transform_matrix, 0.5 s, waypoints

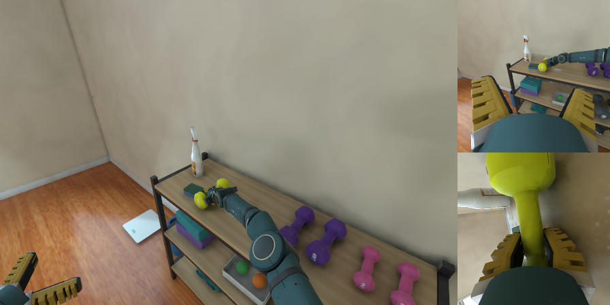R 883 39 38, 77 35 -54, -40 -40 -83, 28. L 395 344 252, 92 -38 -7, -39 -91 -17, 87. Camera 99 -5 676, 88 -5 -47, -6 -100 0
right matrix: 0.506 -0.399 0.765 0.883 -0.847 -0.396 0.354 0.039 0.162 -0.827 -0.538 0.038; gripper: 0.028
left matrix: -0.001 -0.385 0.923 0.395 -0.180 -0.908 -0.379 0.344 0.984 -0.166 -0.069 0.252; gripper: 0.087

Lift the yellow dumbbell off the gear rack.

right matrix: 0.501 -0.401 0.767 0.884 -0.851 -0.389 0.353 0.040 0.156 -0.830 -0.536 0.034; gripper: 0.003
left matrix: 0.000 -0.386 0.923 0.396 -0.180 -0.908 -0.379 0.344 0.984 -0.166 -0.070 0.252
